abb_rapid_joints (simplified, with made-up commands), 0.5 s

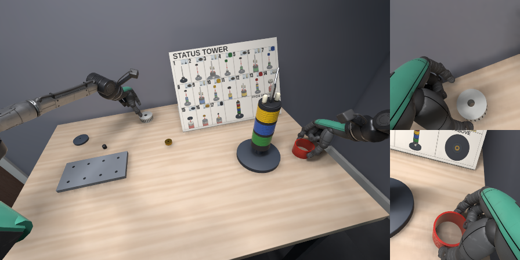R joints 70 27 -61 58 86 -51 -3, 666 -91 791, -17 36 -91, 90 43 0, 37, tips 15 11 125, 15 82 126, 6 43 74, -10 40 66, -22 39 59. L joints 78 70 -79 67 71 -39 52, 629 544 824, 20 -23 -95, -77 -64 -1, 48, tips 15 -3 124, 15 -90 126, 6 -44 74, -10 -40 66, -22 -39 59. Torso joints 201. Base. Head 25 33. Camera 158 37 1255, 66 35 -67, 41 -91 -7
T_ROB_R: MoveAbsJ [70.3,27.2,-60.7,57.9,85.8,-51.1,-2.7], v10, fine, tool0;
T_ROB_R: g_MoveTo 37.0;
T_ROB_R: Set_thumb [15.2,10.5,124.7];
T_ROB_R: Set_index [15.4,81.6,125.8];
T_ROB_R: Set_middle [6.1,43.4,74.3];
T_ROB_R: Set_ring [-9.5,40.2,65.7];
T_ROB_R: Set_little [-21.6,39.2,59.2];
T_ROB_L: MoveAbsJ [78.3,69.9,-79.1,67.3,70.9,-39.4,51.8], v10, fine, tool0;
T_ROB_L: g_MoveTo 48.5;
T_ROB_L: Set_thumb [15.1,-3.3,124.3];
T_ROB_L: Set_index [14.6,-89.8,125.6];
T_ROB_L: Set_middle [6.3,-43.7,73.9];
T_ROB_L: Set_ring [-10.0,-40.0,65.9];
T_ROB_L: Set_little [-21.6,-38.8,59.4];
Set_torso [201.3];
Set_base [0.0,0.0,0.0];
Set_head [24.6,32.8];

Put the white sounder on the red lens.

T_ROB_R: MoveAbsJ [70.9,27.7,-60.6,58.8,85.6,-51.8,-1.7], v10, fine, tool0;
T_ROB_R: g_MoveTo 20.7;
T_ROB_R: Set_thumb [15.1,18.7,123.6];
T_ROB_R: Set_index [15.1,72.1,125.3];
T_ROB_R: Set_middle [6.1,43.5,69.6];
T_ROB_R: Set_ring [-9.5,40.3,61.1];
T_ROB_R: Set_little [-20.6,39.2,56.2];
T_ROB_L: g_MoveTo 48.0;
T_ROB_L: Set_thumb [15.1,-3.2,124.3];
T_ROB_L: Set_index [14.6,-90.0,125.6];
T_ROB_L: Set_middle [6.4,-43.7,73.2];
T_ROB_L: Set_ring [-10.0,-40.0,65.7];
T_ROB_L: Set_little [-21.1,-39.3,59.1];
